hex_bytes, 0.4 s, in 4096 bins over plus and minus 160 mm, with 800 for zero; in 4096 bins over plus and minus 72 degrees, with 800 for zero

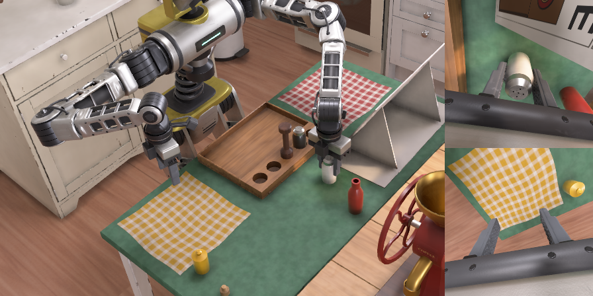R -273 1109 1162, 0 100 -1, 51 -1 -86, 64. L 150 1271 1294, -1 100 0, 71 1 -70, 40. Base. Camera 1320, -8 67 74, 99 12 0

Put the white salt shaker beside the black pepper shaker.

8008008008008008006A37FF7FB692800800800BAD800800800
